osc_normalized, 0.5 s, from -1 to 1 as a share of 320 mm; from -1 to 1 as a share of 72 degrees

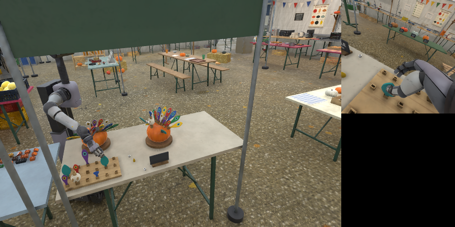R 585 -529 145, 43 24 -87, 49 -87 0, 35, tips 13 16 105, 20 63 105, 5 63 105, -9 34 56. Base. Camera 1239 -1516 936, -16 89 -43, 99 15 -5

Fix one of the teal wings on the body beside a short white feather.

[-0.003, -0.002, -0.113, 0.005, -0.005, -0.007, 0.55, 0.000, 0.030, 0.001, 0.000, -0.023, 0.000, 0.000, -0.030, 0.000, 0.000, 0.000, 0.000, 0.000, 0.000, 0.000]
